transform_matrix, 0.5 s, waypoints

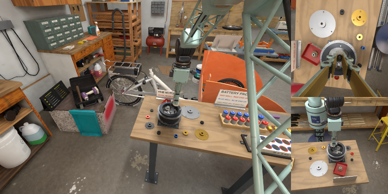R 765 299 195, -1 0 -100, -99 -16 1, 17. Base. Camera 61 241 732, 74 29 -60, 36 -93 0
matrix: 0.157 -0.988 -0.008 0.765 -0.988 -0.157 -0.004 0.299 0.003 0.009 -1.000 0.195; gripper: 0.017
base: 0.000 0.000 0.000

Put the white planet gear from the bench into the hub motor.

matrix: 0.157 -0.988 0.000 0.765 -0.988 -0.157 -0.001 0.299 0.001 0.000 -1.000 0.153; gripper: 0.000
